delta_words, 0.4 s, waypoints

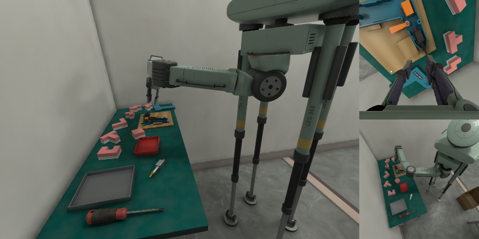R -199 303 1020, -25 96 14, -91 -28 29, 32. Base. Camera 414, -3 41 91, 100 7 0

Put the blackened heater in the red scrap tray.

R left 36 down 13 near 43 tipnear 5 ccw 26 tipright 15
